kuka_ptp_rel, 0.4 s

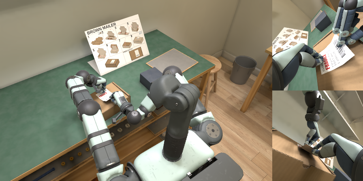R joints 116 9 37 120 -57 99 -83, 549 -18 907, 81 11 -58, 59 -16 79, 0, tips 13 33 104, 15 41 105, 5 38 54, -8 36 48. L joints 120 -8 -3 46 -53 -36 -12, 628 -5 896, 1 -5 -100, -40 91 -5, 0, tips 12 -34 104, 18 -42 105, 4 -41 105, -10 -42 102. Torso joints 564. Base. Camera -204 327 1753, 60 -40 -70, -55 -84 1

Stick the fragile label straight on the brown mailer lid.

R: PTP_REL {A1 -0.34, A2 0.21, A3 0.17, A4 -0.28, A5 -0.09, A6 -0.29, A7 -0.35}
R: GRIP(0.4)
R: SET_thumb({thumb_x -0.2, thumb_y -4.0, thumb_z 1.8})
R: SET_index({index_x -0.4, index_y 3.3, index_z 2.1})
L: PTP_REL {A1 -1.16, A2 -0.68, A3 -0.92, A4 0.57, A5 0.73, A6 1.45, A7 -1.15}
L: GRIP(0.5)
L: SET_thumb({thumb_x 1.1, thumb_y -5.5, thumb_z -2.7})
L: SET_index({index_x -0.3, index_y 3.0, index_z -1.8})
L: SET_middle({middle_x 0.1, middle_y 2.3, middle_z -0.3})
